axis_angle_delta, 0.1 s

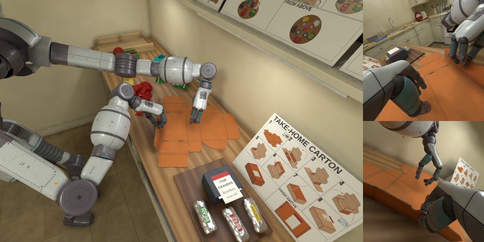R 680 35 918, 12 -2 -99, 99 -10 12, 0, tips 21 48 152, 30 65 153, 6 67 153. L 870 70 923, -22 1 -98, 10 100 -1, 32, tips 21 -30 154, 29 -89 157, 6 -76 150. Base. Camera 748 -695 1659, 5 71 -70, 100 -6 2

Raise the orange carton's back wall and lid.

right position: 0.0 0.0 0.0; rotation: 0.96 0.28 0.09 0.1; thumb: 0.1 2.3 -1.0; index: -0.1 -1.4 -0.6; middle: 0.1 -0.7 -0.3
left position: 0.0 0.0 0.0; gripper: 7.2; thumb: 0.1 3.9 -0.1; index: -0.7 -3.7 -0.3; middle: 0.1 2.1 -4.9
base: 0.0 0.0 0.0
